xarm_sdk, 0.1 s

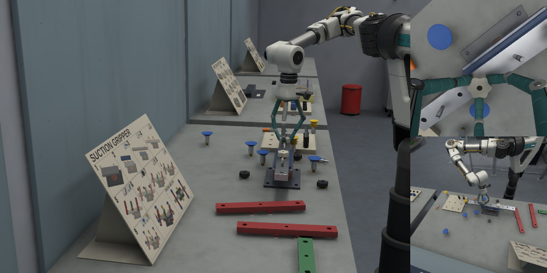R 222 -414 123, 2 0 -100, 100 -4 2, 26, tips 0 -18 198, 17 10 198, -17 11 198. Base. Camera 907 1117 603, -24 -93 -27, -97 25 0
arm.set_servo_cartesian([221.6, -413.6, 122.8, 179.1, 0.1, 87.7])
arm.set_gripper_position(124)
arm.move_thumb(0.0, -17.7, 197.7)
arm.move_index(17.0, 10.4, 198.4)
arm.move_middle(-16.9, 10.7, 198.5)
base.move(0.0, 0.0, 0.0)

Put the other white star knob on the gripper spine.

arm.set_servo_cartesian([222.7, -413.5, 120.1, 180.2, 0.0, 65.7])
arm.set_gripper_position(296)
arm.move_thumb(0.0, 21.0, 181.2)
arm.move_index(-39.3, -21.6, 160.3)
arm.move_middle(38.0, -21.8, 160.7)
base.move(0.0, -0.2, 0.0)
